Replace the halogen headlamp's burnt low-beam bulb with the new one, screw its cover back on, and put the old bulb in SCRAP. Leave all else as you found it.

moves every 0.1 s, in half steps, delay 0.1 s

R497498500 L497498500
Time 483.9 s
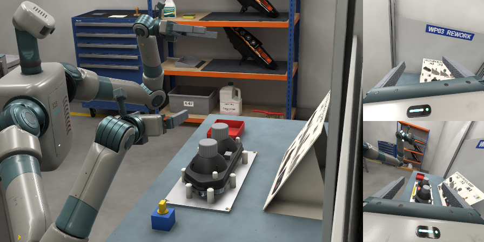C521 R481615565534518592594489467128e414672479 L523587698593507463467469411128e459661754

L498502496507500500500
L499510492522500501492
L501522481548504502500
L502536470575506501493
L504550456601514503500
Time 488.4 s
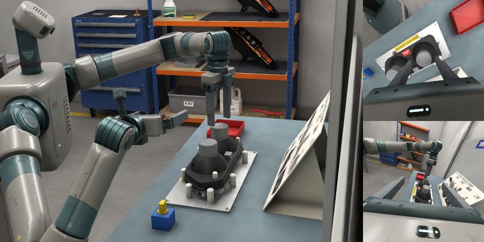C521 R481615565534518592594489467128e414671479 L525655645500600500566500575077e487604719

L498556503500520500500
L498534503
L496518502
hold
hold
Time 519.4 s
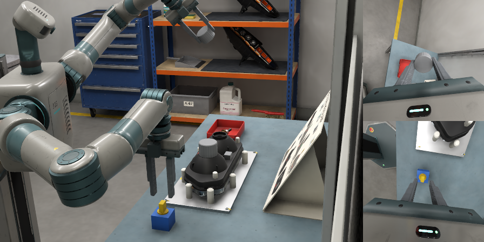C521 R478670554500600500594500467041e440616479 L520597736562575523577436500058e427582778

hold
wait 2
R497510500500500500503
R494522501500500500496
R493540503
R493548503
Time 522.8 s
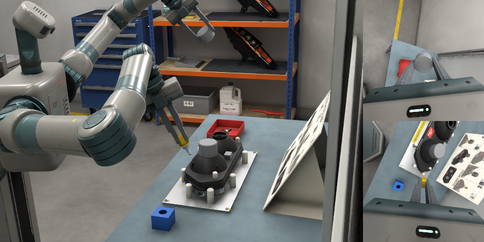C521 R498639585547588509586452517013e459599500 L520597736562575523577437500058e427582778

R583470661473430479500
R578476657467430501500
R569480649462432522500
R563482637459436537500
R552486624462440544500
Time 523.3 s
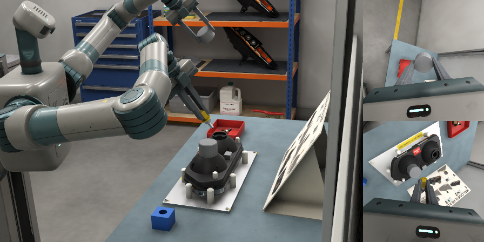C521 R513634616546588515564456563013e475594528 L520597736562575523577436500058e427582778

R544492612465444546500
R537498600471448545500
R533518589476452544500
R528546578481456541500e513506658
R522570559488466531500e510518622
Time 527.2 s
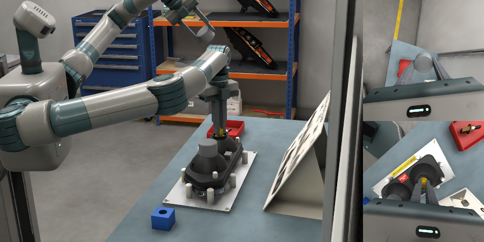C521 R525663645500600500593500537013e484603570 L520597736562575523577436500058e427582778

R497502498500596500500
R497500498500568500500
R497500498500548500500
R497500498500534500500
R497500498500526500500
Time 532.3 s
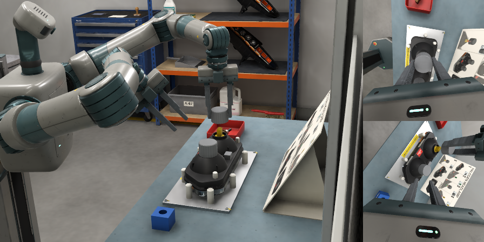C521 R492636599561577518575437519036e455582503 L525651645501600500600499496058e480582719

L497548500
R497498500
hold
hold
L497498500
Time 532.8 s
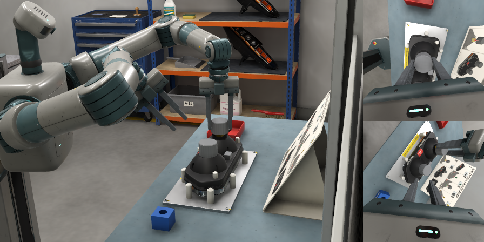C521 R492635599561578517575437520036e455581503 L525658644500600500600500496058e483587718

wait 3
L498498503
hold
L498500506
L498498503
hold
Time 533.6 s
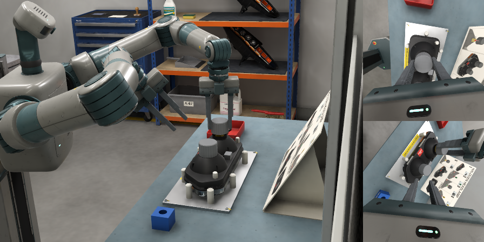C521 R492635599561578517575437520036e455581503 L525659645500600500600500496058e483587719

L497498500
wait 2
L497500500
L497502500
L497506500
L497508500
L497510500
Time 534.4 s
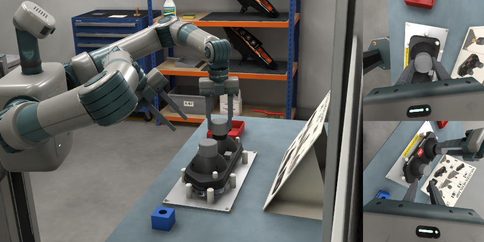C521 R492635599561578517575437520036e455581503 L525659645500600500600500496058e483587719

L497510500
L497510500
L497510500
L497510500
hold
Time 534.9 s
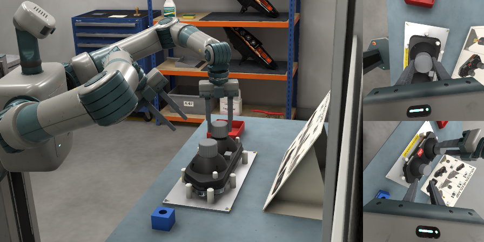C521 R492635599561578517575437520036e455581503 L525662645500600500600500496058e483588719

hold
L499502502500546500500
L499502502500592500500
L499502502500632500500e506522502
L499502502500646500500
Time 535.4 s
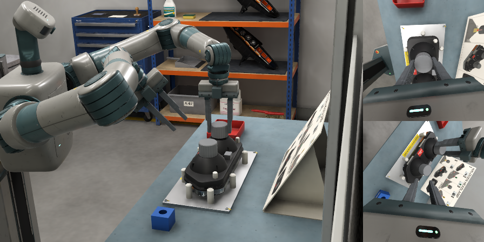C521 R492635599561578517575437520036e455581503 L525662645500600500595500470058e483590719

L499502502500652500500
L500502500500654500500
L500502500500656500500
L500502500500656500500
L500502500500654500500
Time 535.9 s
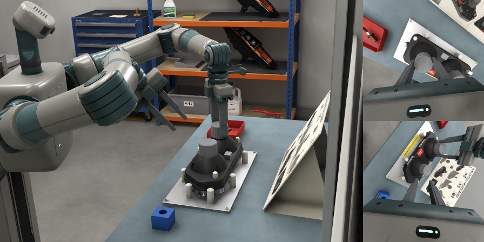C521 R492635599561578517575437520036e455582503 L524662645500600500513500401058e485595720

L500502500500654500500
L500502500500654500500e506522499
L500502500500656500500
L500502500500656500500
L500502497500656500500
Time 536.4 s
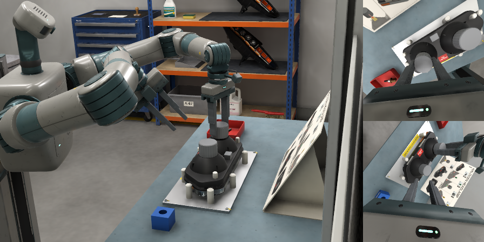C521 R492635599561578517575437520036e455582503 L525662645500600500421500439058e485599720

L500502497500654500500
L500502497500654500500e505520496
L500502497500654500500
L498502499500656500500
L498502499501656498500
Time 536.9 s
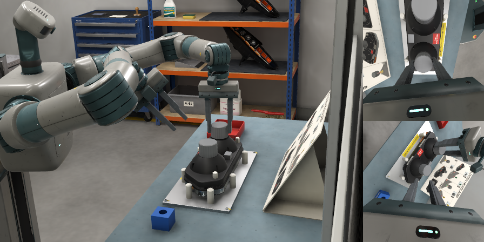C521 R492635600561578517575437520036e455581503 L525662645500600500404500527058e486602721

L497502498501656498500
L497502498501656498500e505514493
L497502498501654498500
L497502498501654498500
L497502498501654498500
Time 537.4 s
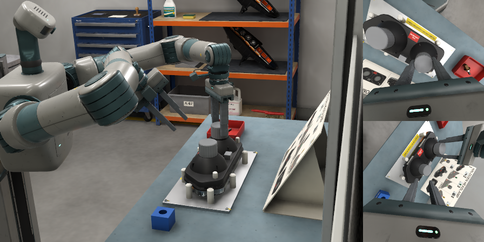C521 R492635599561578517575437520036e455581503 L525662645500600500485500599058e487606720

L497502498501656498500
L497502500501650498500
L497502500501620498500
L497502500500584500515
L497502500500548500513
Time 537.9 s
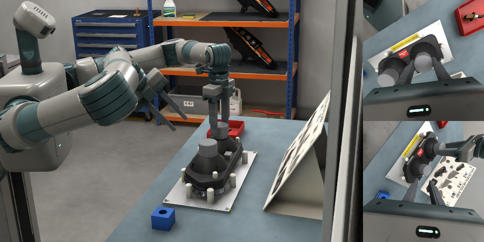C521 R492635599561578517575437520036e455581503 L525663645500600500569500573073e487609720

L497498500
hold
L497496500500494497500
L499496502501454498500e500490497
L499498502500408500500
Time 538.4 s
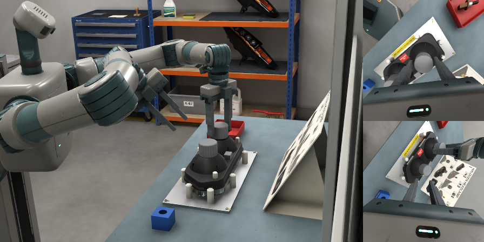C521 R492635599561578517575437520036e455581503 L525663645500600500572500570071e487609720

L499498502500372500500
L498500499500356500500
L498498499498350499500
L498498499498348499500e498486499
L497498500498346499500
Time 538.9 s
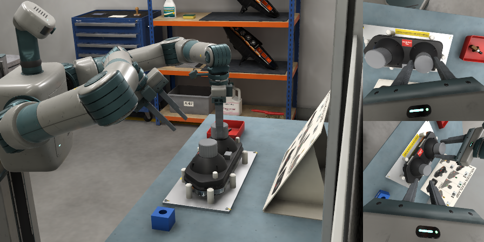C521 R492635599561578517575437520036e455581503 L525663645500600500487500599071e487606720

L496498502500346500500
L497498500500346500500
L497498500500346500500
L499498502498346499500
L499498502498346499500e497486500
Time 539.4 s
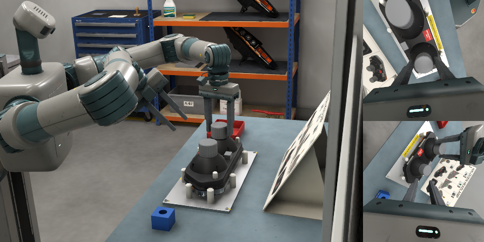C521 R492635599561578517575437520036e455581503 L525663645500600501408500538071e486603720

L497498500498348499500
L497498500500348500500
L497498500500348500500
L499498502500346500500e498484496
L497498500498346499500
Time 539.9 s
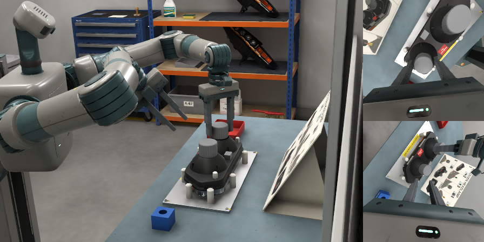C521 R492635599561578517575437520036e455581503 L525663645500600501420500440071e486600720

L497498500498346499500
L497498500498346499500
L499498502500346500500e496478495
L500496500500346500500
L497498500500348500500
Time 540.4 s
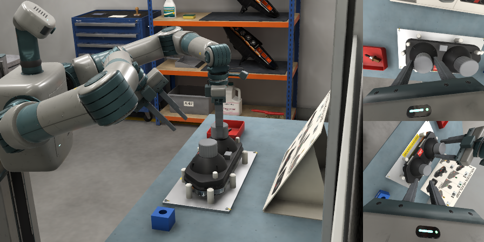C521 R492635599561578517575437520036e455581503 L525663645500600500512500401071e485596720

L497498500500348500500
L497498500500354500500
L497498500500382500500
L497498500500418500500
L498498499500454500500
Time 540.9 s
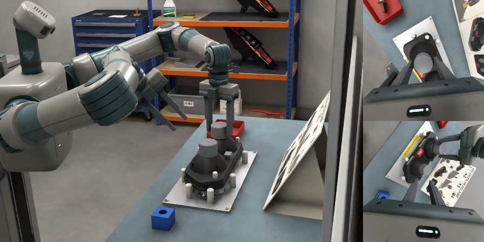C521 R492635599561578517575437520036e455581503 L525663645500600500585500448071e484592720

L497498500
hold
L499498502500498500460
L499498502500500500460
L497498500500500500460
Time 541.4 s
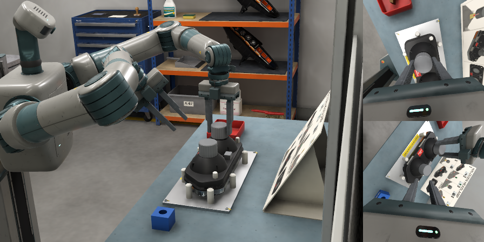C521 R492635599561578517575437520036e455581503 L525663645500600500590500456057e484592719

L500498500500500500490
L500498500500500500490
L500498500500500500490
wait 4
L500498500500546500500
L500498500500592500500e503512500
L500498500500632500500
L500498500500648500500
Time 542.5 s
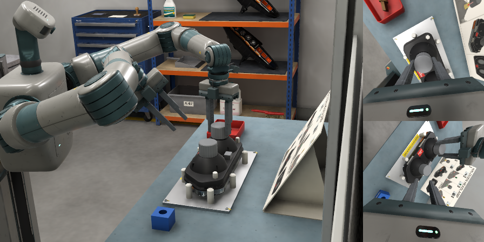C521 R492635599561578517575437520036e455582503 L525663645500600500568500427057e484593720

L500498500500654500500
L500498500500654500500
L500498500500654500500
L500498500500654500500e506520499
L500498500500656500500
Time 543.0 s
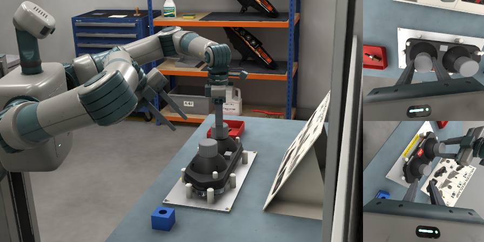C521 R492635599561578517575437520036e455581503 L524663645500600500472500404057e485598720

L500498500500656500500
L498498499500656500500
L498498499500656500500
L500498497500656500500
L500498497500656500500e505514493
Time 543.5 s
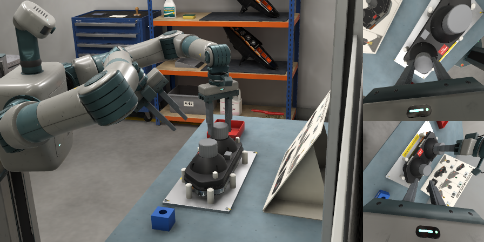C521 R492635599561578517575437520036e455581503 L525663645500600500403500476057e486602721

L498498499500654500500
L498498499500654500500
L498498499500654500500
L498498499500656500500
L497498498500656500500
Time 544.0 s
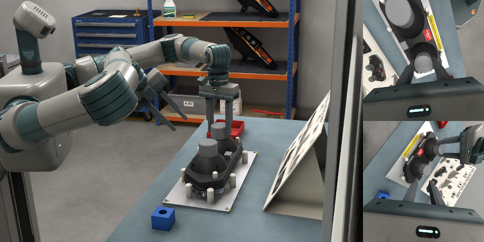C521 R492635599561578517575437520036e455581503 L525663645500600500430500572057e486605720

L497498498500656500500
L497498498500654500500
L497498498500654500500e502510497
L497498498500654500500
L497498500500648500500
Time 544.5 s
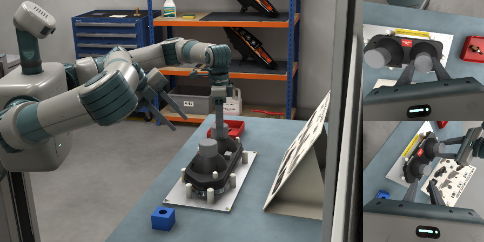C521 R492635599561578517575437520036e455581503 L525663645500600500528500596057e487607720

L497498500500618500500
L497498500500582500514
L497498500500544500500
hold
hold
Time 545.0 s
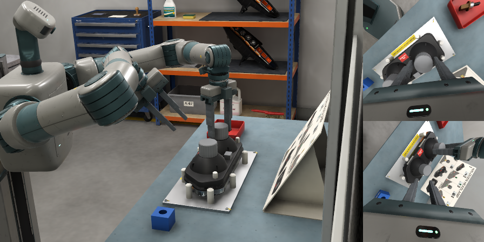C521 R492635599561578517575437520036e455581503 L525663645500600500575500566071e487609720

L497498500500494500500
L497498500500454500500
L497498500500410500500
L499498502501372498500
L499498502500356500500e498486499
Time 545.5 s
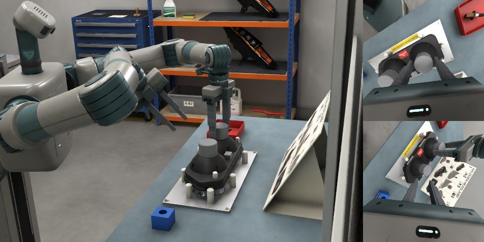C521 R492635599561578517575437520036e455581503 L525663645500600500546500589071e487608720

L497498500500350500500
L497498500498348499500
L497498500500346500500
L497498500500346500500
L498498499500346500500
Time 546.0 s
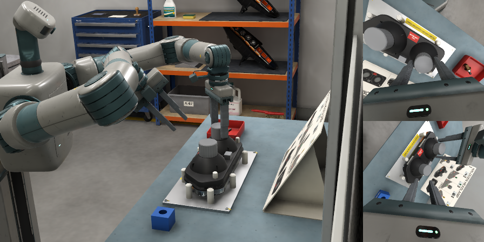C521 R492635599561578517575437520036e455581503 L525663645500600500448500585071e487605720

L498498499498346499500
L497498500498346499500e497484500
L499498502498352499500
L499498502500382500500
L497498500500418500500
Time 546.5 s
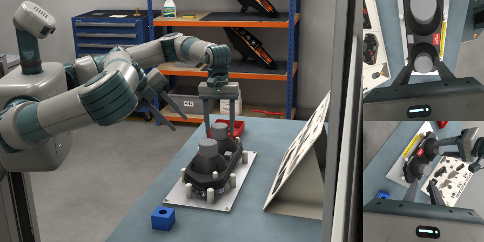C521 R492635599561578517575437520036e455581503 L525663645500600500400500502071e486602720

L497498500500456500500
hold
hold
L497498500500498500460
L497498500500500500460
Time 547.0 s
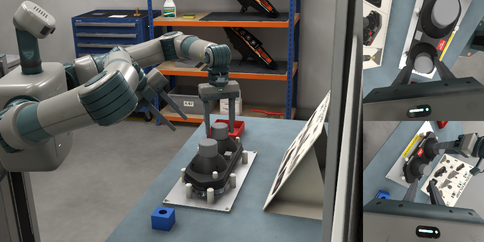C521 R492635599561578517575437520036e455581503 L525663645500600500402500482071e486602720

L497498500500500500460
L497498500500500500490
L497498500500500500490
L497498500500500500490
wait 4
L497498500500542500500
L497498500500582500500
L497498500500618500500
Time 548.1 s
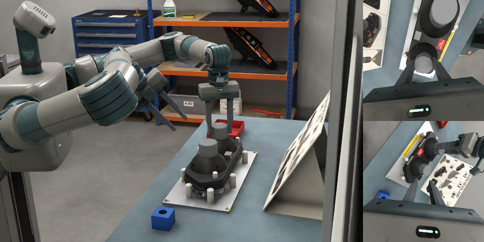C521 R492635599561578517575437520036e455581503 L525663645500600500400500491058e486602720

L497498500500630500500
L499498502500634500500
L499498502500636500500e503512495
L500498500500638500500
L500498500500638500500
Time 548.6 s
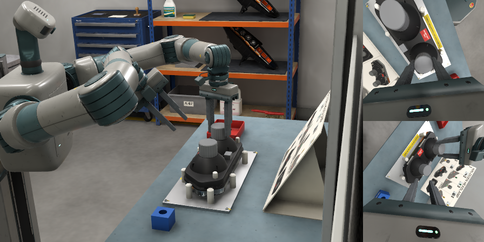C521 R492635599561578517575437520036e455581503 L525663645500600500437500578058e487605720

L500498500500638500500
L500498500500632500500
L500498500500610500500
L500498500500584500500
L500498500500558500500
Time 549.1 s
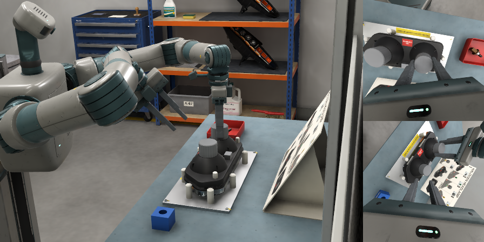C521 R492635599561578517575437520036e455582503 L524664645500600500514500599058e487608720

L500498500500540500500
L500498500500532500500
L498498499500526500500
L498498499500522500500e502496494
L498498499500516500500
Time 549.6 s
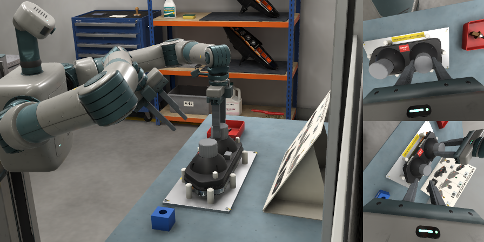C521 R492635599561578517575437520036e455582503 L525664645500600500535500594058e487608720

L498498499500512500500
L498498499500510500500
L498498499500510500500
L498498499500510500500
L498498499500510500500
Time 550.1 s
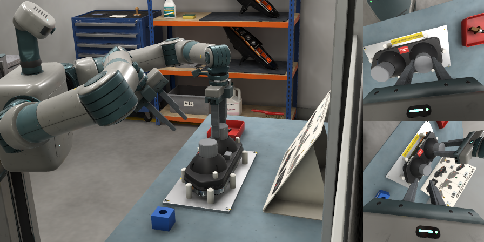C521 R492635599561578517575437520036e455582503 L525664645500600500542500591058e487608720

L498498499500508500500
L498498499500508500500
L498498499500510500500
L497498500500500500500
hold
hold
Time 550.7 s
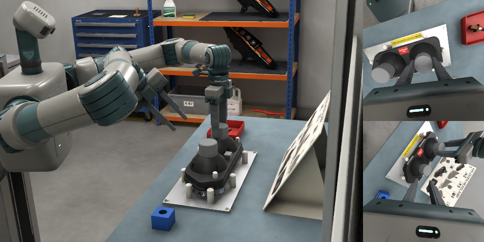C521 R492635599561578517575437520036e455581503 L525664645500600500544500590058e487608720

hold
hold
L497498500500498500523
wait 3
L498488499
L497468500
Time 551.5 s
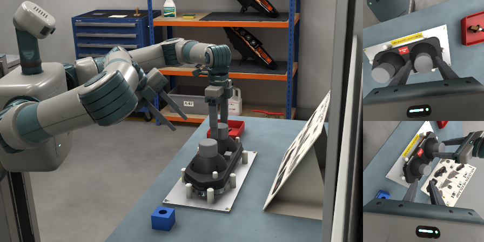C521 R492635599561578517575437520036e455581503 L524664645500600500543500590081e487608720

L491440506499500494500
L479412519497500483500
L461402538494498467500
L440412558492496453500
L425428572490494441500
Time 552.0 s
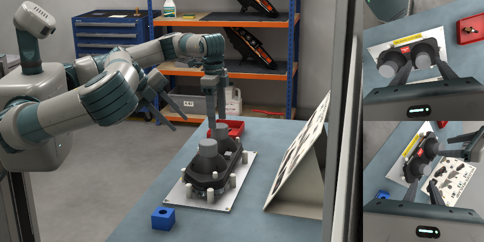C521 R492635599561578518575437520036e455581503 L521651648510599498542497590081e482600729

L414436581486494434500
L406436588485494428500
L413442578486496434500
L425452565489496446500
L451470542493498465500
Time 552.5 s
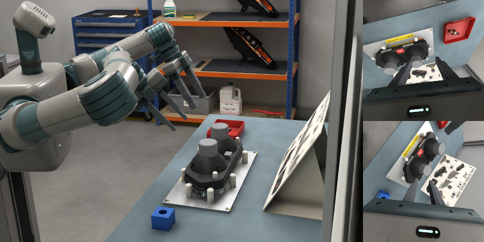C521 R492635600561578517575437520036e455582503 L507639662550586492536488593081e469597750

hold
L490494508
hold
hold
hold
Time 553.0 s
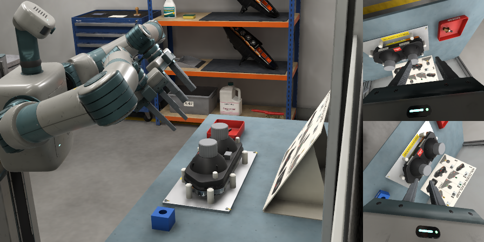C521 R492635599560578517575437520036e455582503 L501635668562578490533486593081e463596757

hold
hold
hold
L500498497
hold
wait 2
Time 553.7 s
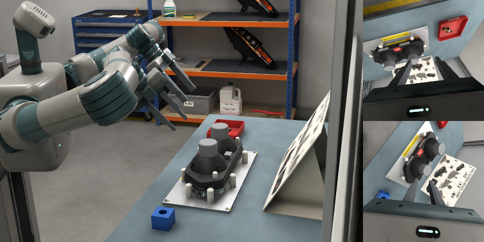C521 R492635600561578517575437520036e455582503 L501635667562578490533486593081e463596757

hold
hold
hold
hold
hold
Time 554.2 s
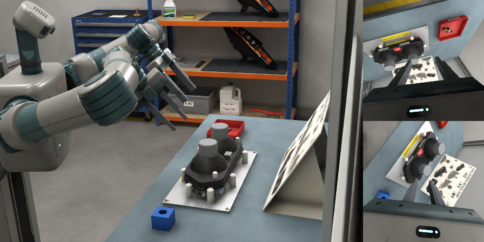C521 R492635600561578517575437520036e455582503 L501635667562578490533486593081e463596757

hold
hold
